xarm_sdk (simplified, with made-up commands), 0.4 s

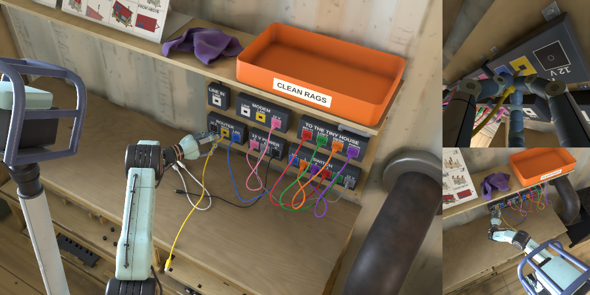R 698 205 140, 87 -50 -2, 21 34 92, 5, tips 0 -13 146, 5 1 143, -11 7 146. Base. Camera -349 -456 1298, 61 37 -70, 52 -85 0
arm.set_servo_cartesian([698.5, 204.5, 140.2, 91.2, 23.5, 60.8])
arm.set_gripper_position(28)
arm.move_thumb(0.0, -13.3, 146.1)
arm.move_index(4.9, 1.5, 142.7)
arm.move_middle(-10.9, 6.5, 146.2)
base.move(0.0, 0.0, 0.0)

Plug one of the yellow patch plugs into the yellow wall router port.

arm.set_servo_cartesian([701.6, 205.0, 139.3, 91.2, 24.4, 61.1])
arm.set_gripper_position(0)
arm.move_thumb(0.0, -4.1, 141.4)
arm.move_index(5.6, 1.4, 143.1)
arm.move_middle(-1.0, -4.5, 139.1)
